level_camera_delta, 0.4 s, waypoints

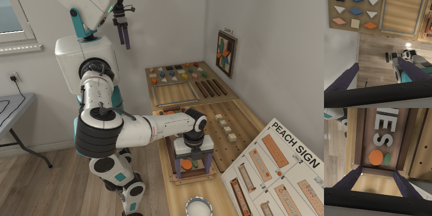R 71 619 451, 0 100 0, 99 0 14, 101. L -262 314 1205, 0 100 0, 41 0 -91, 128. Base. Camera 635, -4 56 82, 100 8 0

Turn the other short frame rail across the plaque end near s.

R500500500500500500513 L500500500 B500500500
